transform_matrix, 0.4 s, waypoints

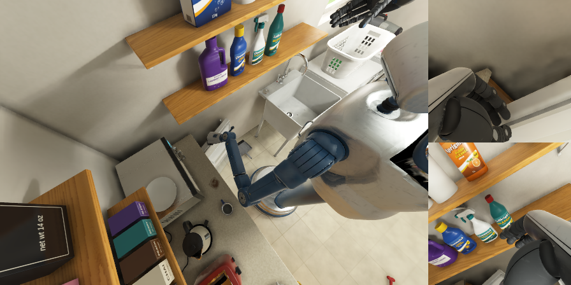R 405 -265 1683, 23 83 -51, 89 -39 -24, 136, tips 21 -16 175, 30 149 177, 6 149 178, -18 150 173, -40 147 146. L 652 370 880, 11 10 -99, -84 -52 -14, 9, tips 22 -51 177, 34 -81 178, 9 -81 177, -14 -57 93, -31 -55 85. Camera 96 606 2054, 42 -18 -89, -56 -82 -10
right matrix: 0.400 0.887 0.228 0.405 0.393 -0.391 0.832 -0.265 0.828 -0.244 -0.505 1.683; gripper: 0.136; thumb: 0.021 -0.016 0.175; index: 0.030 0.149 0.177; middle: 0.006 0.149 0.178; ring: -0.018 0.150 0.173; little: -0.040 0.147 0.146
left matrix: 0.530 -0.841 0.107 0.652 -0.848 -0.521 0.098 0.370 -0.027 -0.142 -0.989 0.880; gripper: 0.009; thumb: 0.022 -0.051 0.177; index: 0.034 -0.081 0.178; middle: 0.009 -0.081 0.177; ring: -0.014 -0.057 0.093; little: -0.031 -0.055 0.085

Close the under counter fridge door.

right matrix: 0.400 0.888 0.226 0.406 0.394 -0.389 0.832 -0.265 0.828 -0.243 -0.506 1.683; thumb: 0.021 -0.015 0.175; index: 0.030 0.148 0.177
left matrix: 0.495 -0.866 0.070 0.772 -0.866 -0.487 0.114 0.394 -0.065 -0.117 -0.991 0.879; thumb: 0.022 -0.052 0.177; little: -0.030 -0.055 0.085
